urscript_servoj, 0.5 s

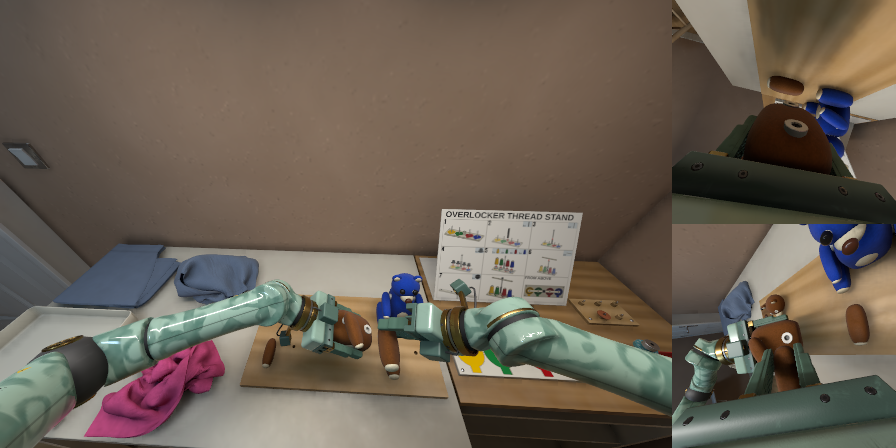R joints 46 59 -66 136 65 -54 -84, 372 -95 215, 34 66 -68, 0 -72 -70, 28. L joints 48 34 -72 104 96 -47 -29, 391 -28 144, 0 -82 -57, 100 0 -1, 74. Torso joints 369. Base. Camera 141 4 658, 79 4 -62, 5 -100 0
servoj([0.7952, 1.0263, -1.1452, 2.3705, 1.1405, -0.9390, -1.4647]) # right
rq_move(191) # right
servoj([0.8328, 0.5887, -1.2582, 1.8102, 1.6705, -0.8238, -0.5089]) # left
rq_move(84) # left
set_torso([0.369])
set_base([0.000, 0.000, 0.0000])

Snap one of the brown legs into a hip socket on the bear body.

servoj([0.8162, 0.9358, -1.1636, 2.2637, 1.1458, -0.9404, -1.4999]) # right
rq_move(255) # right
servoj([0.8330, 0.5890, -1.2583, 1.8111, 1.6702, -0.8238, -0.5081]) # left
rq_move(105) # left
